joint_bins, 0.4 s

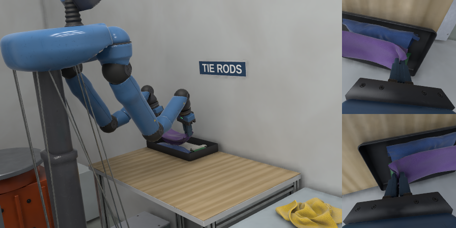R joints -23 28 86 4 -97 23, 601 22 981, 24 17 -96, -3 99 17, 9. L joints 9 23 94 13 -105 -7, 603 255 982, 24 -17 -95, 5 98 -17, 3. Torso joints 737. Base. Camera -688 -1561 1544, 59 78 -22, 78 -61 -9

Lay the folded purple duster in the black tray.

133 149 85 133 140 123 13 125 149 87 127 138 128 3 128 128 128 128
